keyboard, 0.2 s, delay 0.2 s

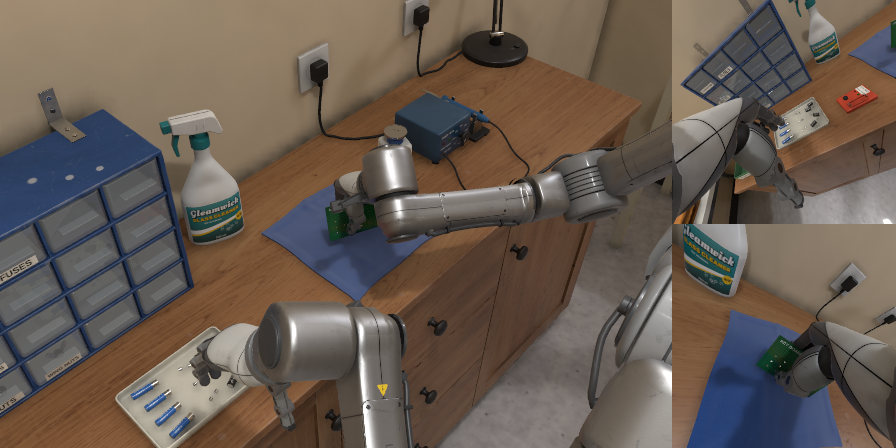R 12 861 903, 0 100 0, -37 -1 93, 0, tips 18 47 132, 24 60 134, 7 60 135, -11 62 132. L -115 742 486, 0 100 0, 79 0 -62, 104, tips 9 10 133, 25 -112 135, 6 -113 135, -11 -113 131. Base. Camera 904, -1 69 73, 100 2 0

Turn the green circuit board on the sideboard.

R> f2 s1
